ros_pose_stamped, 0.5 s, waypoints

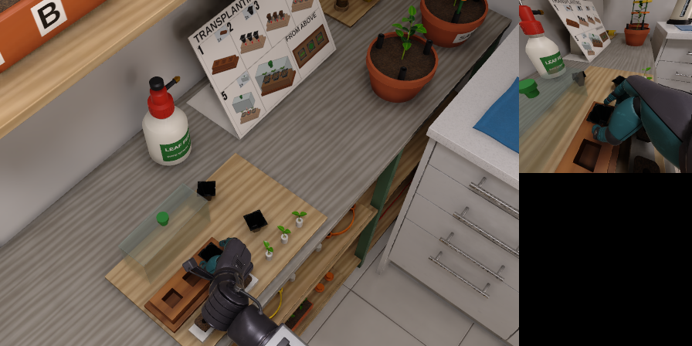R 784 -210 65, 63 -6 -78, -10 -100 0, 26, tips 15 16 122, 15 79 123, 6 36 87, -9 31 78, -18 32 70. Base. Camera 392 208 1240, 30 -46 -84, -83 -55 0
pose: {position: {x: 0.7840, y: -0.2098, z: 0.0646}, orientation: {x: 0.942, y: -0.046, z: 0.333, w: 0.016}}
gripper: {position: 0.0263}
thumb: {thumb_x: 0.0148, thumb_y: 0.0163, thumb_z: 0.1219}
index: {index_x: 0.0153, index_y: 0.0794, index_z: 0.1232}
middle: {middle_x: 0.0061, middle_y: 0.0360, middle_z: 0.0867}
ring: {ring_x: -0.0089, ring_y: 0.0311, ring_z: 0.0780}
little: {little_x: -0.0183, little_y: 0.0323, little_z: 0.0701}
base: {forward: 0.0000, left: 0.0000, turn_left: 0.000}

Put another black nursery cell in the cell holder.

pose: {position: {x: 0.7765, y: -0.2327, z: 0.0965}, orientation: {x: 0.945, y: 0.053, z: 0.323, w: -0.018}}
gripper: {position: 0.0292}
thumb: {thumb_x: 0.0148, thumb_y: 0.0139, thumb_z: 0.1219}
index: {index_x: 0.0153, index_y: 0.0815, index_z: 0.1232}
middle: {middle_x: 0.0058, middle_y: 0.0362, middle_z: 0.0862}
ring: {ring_x: -0.0090, ring_y: 0.0309, ring_z: 0.0773}
little: {little_x: -0.0176, little_y: 0.0325, little_z: 0.0706}
base: {forward: -0.0001, left: 0.0002, turn_left: 0.000}
